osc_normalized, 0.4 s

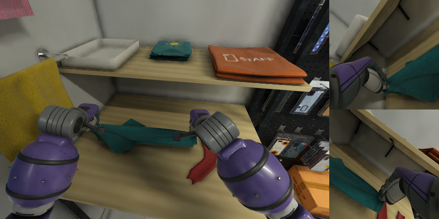R 539 -25 975, 27 3 -96, 95 11 28, 0, tips 14 36 125, 22 50 125, 4 49 126, -13 47 121. L 504 351 974, 22 25 -94, -94 -21 -27, 0, tips 17 -41 124, 20 -56 124, 6 -51 127, -12 -49 122. Base. Head 10 38. Camera 158 15 1361, 78 14 -62, 17 -98 0

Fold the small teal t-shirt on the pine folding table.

[-0.016, -0.056, 0.258, 0.008, -0.178, -0.045, 1.00, 0.000, 0.000, 0.000, 0.000, 0.000, 0.000, 0.000, 0.000, 0.000, 0.000, 0.000, 0.000, 0.040, -0.054, 0.261, 0.017, -0.194, -0.036, 1.00, 0.000, 0.000, 0.000, 0.000, 0.000, 0.000, 0.000, 0.000, 0.000, 0.000, 0.000, 0.000, 0.000, 0.000, 0.000, 0.000, 0.000]
